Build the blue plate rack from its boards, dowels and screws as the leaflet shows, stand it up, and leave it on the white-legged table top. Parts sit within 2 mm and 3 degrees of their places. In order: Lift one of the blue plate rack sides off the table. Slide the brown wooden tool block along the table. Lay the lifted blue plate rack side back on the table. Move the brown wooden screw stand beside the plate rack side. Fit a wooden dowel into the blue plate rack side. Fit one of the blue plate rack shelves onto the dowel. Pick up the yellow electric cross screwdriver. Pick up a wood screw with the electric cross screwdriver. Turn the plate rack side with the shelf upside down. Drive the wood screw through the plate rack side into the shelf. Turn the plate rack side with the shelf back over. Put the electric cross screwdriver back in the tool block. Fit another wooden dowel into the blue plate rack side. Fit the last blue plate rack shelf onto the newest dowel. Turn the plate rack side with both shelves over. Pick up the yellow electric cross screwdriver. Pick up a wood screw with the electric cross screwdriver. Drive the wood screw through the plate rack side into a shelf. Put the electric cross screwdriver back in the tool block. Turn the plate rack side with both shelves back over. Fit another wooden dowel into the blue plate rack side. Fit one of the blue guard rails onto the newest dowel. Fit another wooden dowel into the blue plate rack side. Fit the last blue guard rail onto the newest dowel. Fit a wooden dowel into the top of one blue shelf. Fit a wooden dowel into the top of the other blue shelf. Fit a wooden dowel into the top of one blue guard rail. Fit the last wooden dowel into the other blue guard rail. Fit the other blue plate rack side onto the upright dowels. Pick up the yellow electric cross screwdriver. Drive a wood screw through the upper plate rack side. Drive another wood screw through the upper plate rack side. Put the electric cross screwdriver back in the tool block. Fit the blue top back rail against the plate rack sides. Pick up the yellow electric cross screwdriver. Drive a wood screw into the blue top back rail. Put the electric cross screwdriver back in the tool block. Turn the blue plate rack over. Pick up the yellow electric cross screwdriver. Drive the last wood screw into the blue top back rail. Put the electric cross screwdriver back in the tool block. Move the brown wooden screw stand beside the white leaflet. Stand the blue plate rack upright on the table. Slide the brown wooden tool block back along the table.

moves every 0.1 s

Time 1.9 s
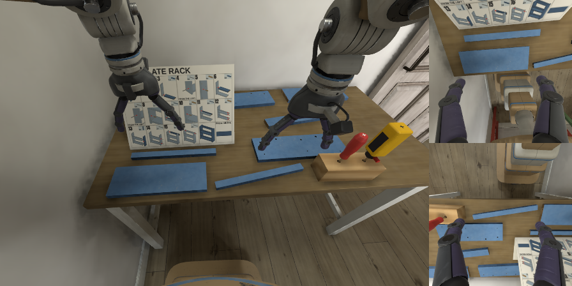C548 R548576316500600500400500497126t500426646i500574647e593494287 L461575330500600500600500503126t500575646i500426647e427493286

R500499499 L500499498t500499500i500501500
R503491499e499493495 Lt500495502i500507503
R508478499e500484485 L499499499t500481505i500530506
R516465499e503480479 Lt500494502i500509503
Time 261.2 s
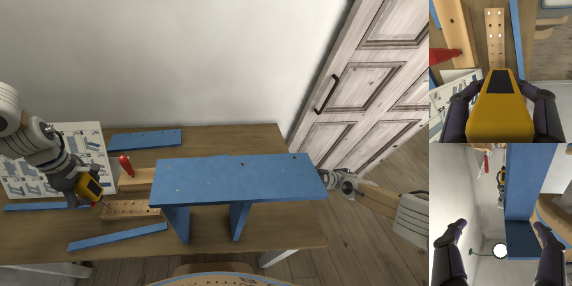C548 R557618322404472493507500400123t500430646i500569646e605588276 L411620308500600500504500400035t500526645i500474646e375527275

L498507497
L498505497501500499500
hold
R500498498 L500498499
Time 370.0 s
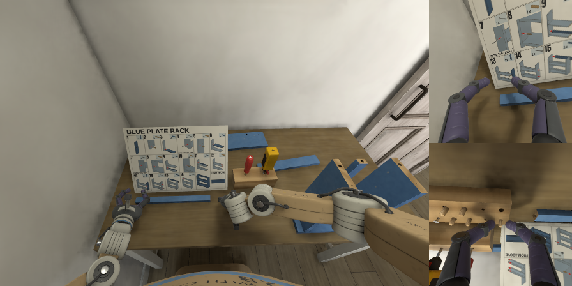C548 R518673327499587550400500498017t500483646i500517646e577594282 L423663330484543589597524506039t500528646i500472646e407607227

hold
hold
hold
hold
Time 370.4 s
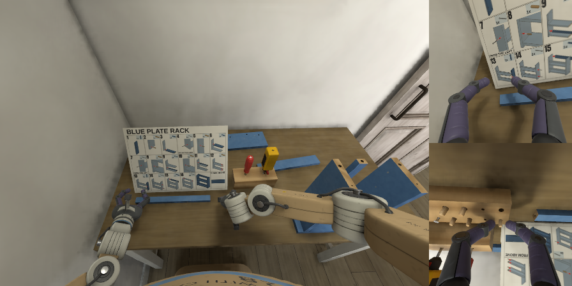C548 R518673327499587550400500498017t500483646i500517646e577594282 L423663330484543589597524506039t500528646i500472646e407607227

Rt500498501
hold
hold
hold
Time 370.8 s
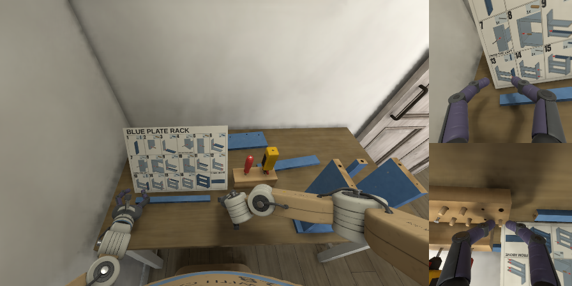C548 R518673327499587550400500498017t500483646i500517646e577594282 L423663330484543589597524506039t500528646i500472646e407607227

hold
hold
hold
hold
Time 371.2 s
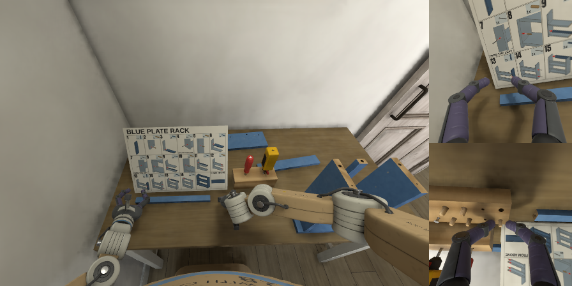C548 R518673327499587550400500498017t500483646i500517646e577594282 L423663330484543589597524506039t500528646i500472646e407607227

hold
hold
hold
hold
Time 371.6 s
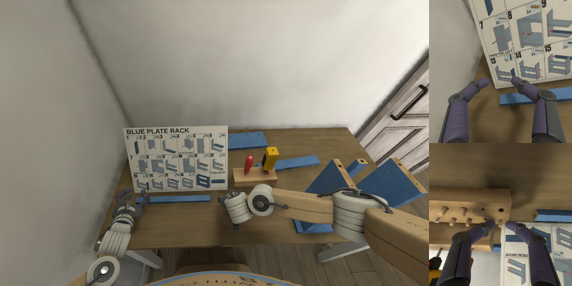C548 R518673327499587550400500498017t500483646i500517646e577594282 L423663330484543589597524506039t500528646i500472646e407607227

Rt500498501
hold
hold
hold
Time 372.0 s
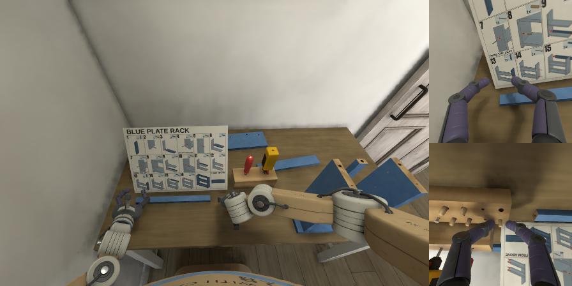C548 R518673327499587550400500498017t500483646i500517646e577594282 L423663330484543589597524506039t500528646i500472646e407607227

hold
hold
hold
hold
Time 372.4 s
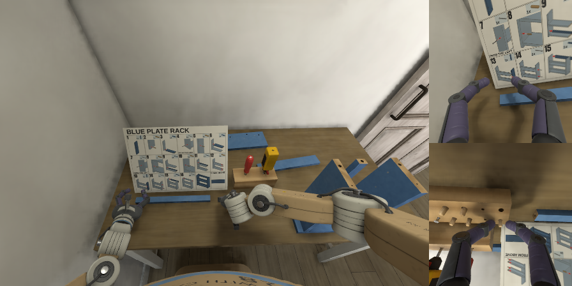C548 R518673327499587550400500498017t500483646i500517646e577594282 L423663330484543589597524506039t500528646i500472646e407607227

hold
hold
hold
hold
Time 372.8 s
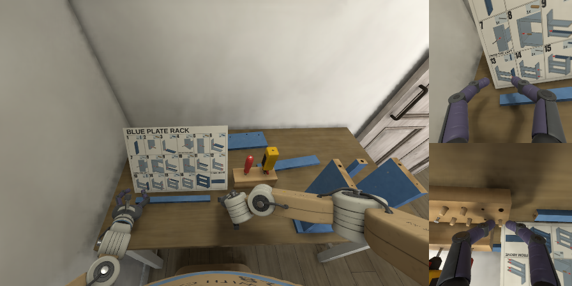C548 R518673327499587550400500498017t500483646i500517646e577594282 L423663330484543589597524506039t500528646i500472646e407607227

hold
hold
hold
hold
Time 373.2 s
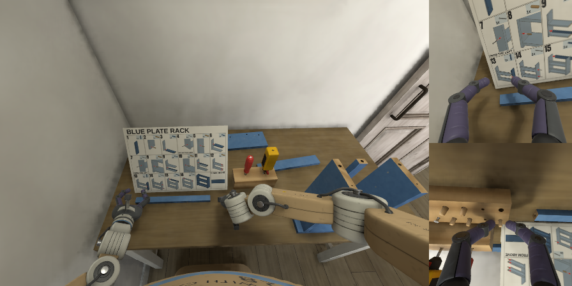C548 R518673327499587550400500498017t500483646i500517646e577594282 L423663330484543589597524506039t500528646i500472646e407607227

hold
hold
hold
hold
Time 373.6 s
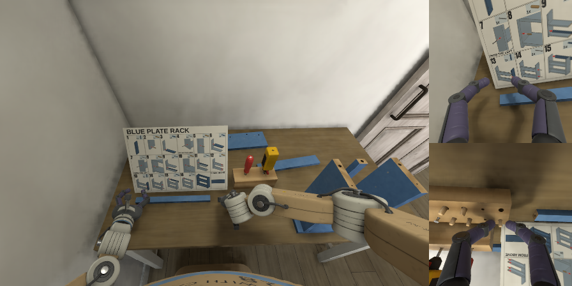C548 R518673327499587550400500498017t500483646i500517646e577594282 L423663330484543589597524506039t500528646i500472646e407607227

hold
hold
hold
hold
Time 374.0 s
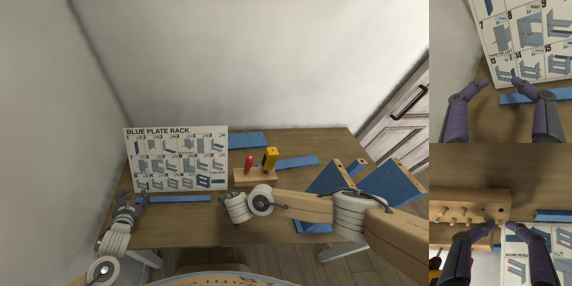C548 R518673327499587550400500498017t500483646i500517646e577594282 L423663330484543589597524506039t500528646i500472646e407607227

hold
hold
hold
hold
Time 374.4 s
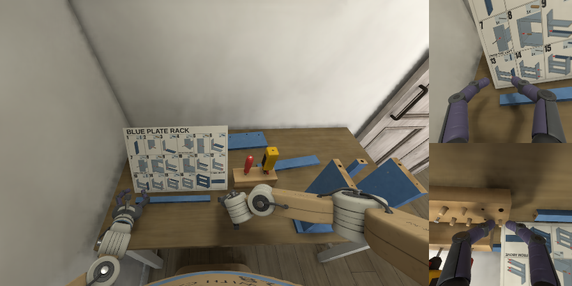C548 R518673327499587550400500498017t500482646i500517646e577594282 L423663330484543589597524506039t500528646i500472646e407607227

hold
hold
hold
hold
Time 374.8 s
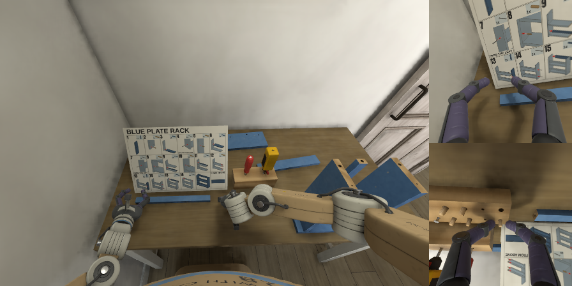C548 R518673327499587550400500498017t500482646i500517646e577594282 L423663330484543589597524506039t500528646i500472646e407607227

hold
hold
hold
hold
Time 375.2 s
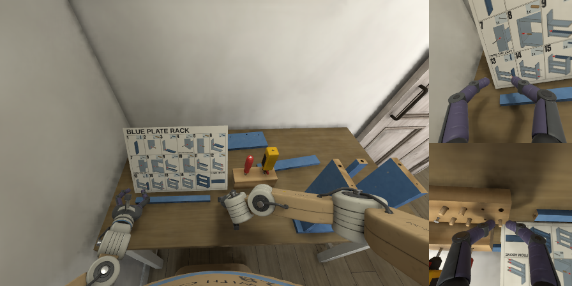C548 R518673327499587550400500498017t500482646i500517646e577594282 L423663330484543589597524506039t500528646i500472646e407607227

hold
hold
hold
hold
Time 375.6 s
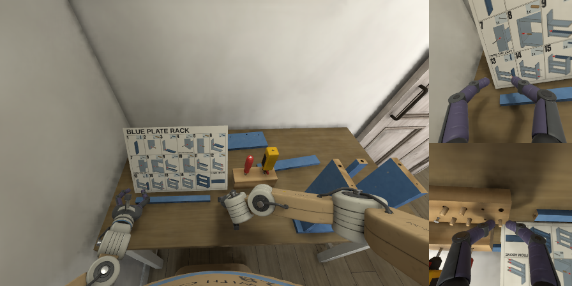C548 R518673327499587550400500498017t500482646i500517646e577594282 L423663330484543589597524506039t500528646i500472646e407607227

hold
hold
hold
hold
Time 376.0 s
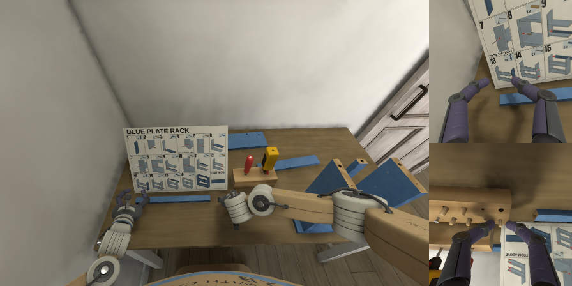C548 R518673327499587550400500498017t500482646i500517646e577594282 L423663330484543589597524506039t500528646i500472646e407607227

hold
hold
hold
hold
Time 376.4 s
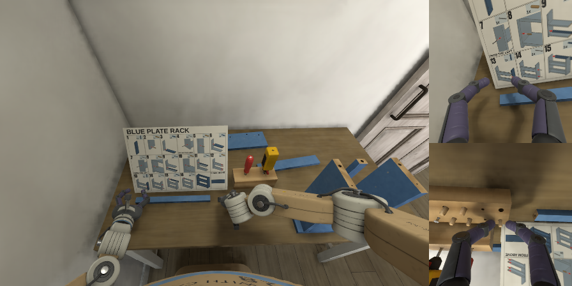C548 R518673327499587550400500498017t500482646i500517646e577594282 L423663330484543589597524506039t500528646i500472646e407607227

hold
hold
hold
hold
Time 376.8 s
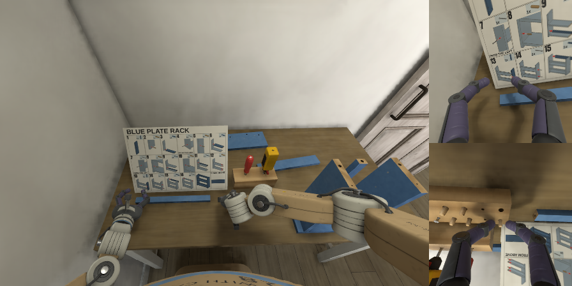C548 R518673327499587550400500498017t500482646i500517646e577594282 L423663330484543589597524506039t500528646i500472646e407607227

hold
hold
hold
hold
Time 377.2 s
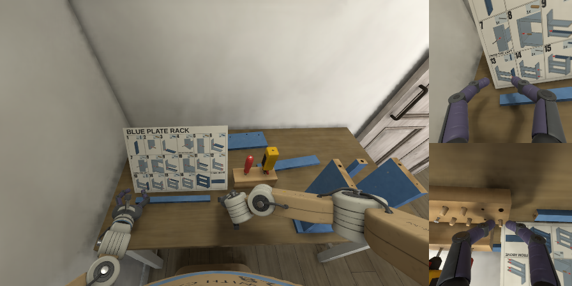C548 R518673327499587550400500498017t500482646i500517646e577594282 L423663330484543589597524506039t500528646i500472646e407607227

hold
hold
hold
hold
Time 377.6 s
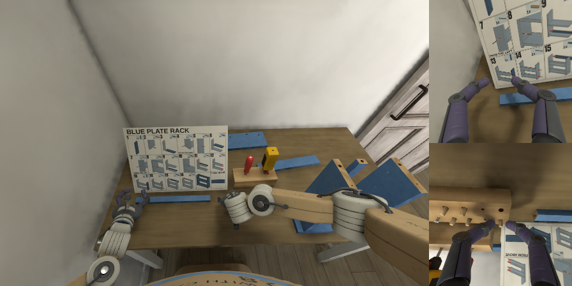C548 R518673327499587550400500498017t500482646i500517646e577594282 L423663330484543589597524506039t500528646i500472646e407607227

hold
Rt500502500i500497500
Rt500505500i500496500
Rt500505500i500496500
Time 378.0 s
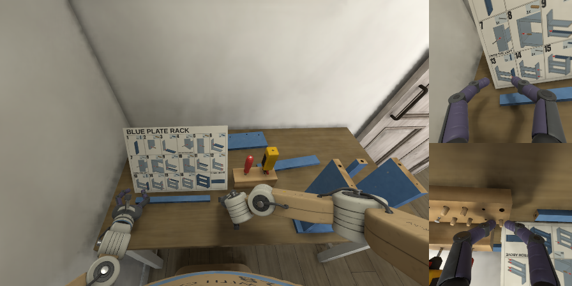C548 R518673327499587550400500498012t500485646i500514646e577594282 L423663330484543589597524506039t500528646i500472646e407607227

R501501499500500501500t500505500i500496500
Rt500506500i500496501
Ri500496501
Rt500506500i500495500
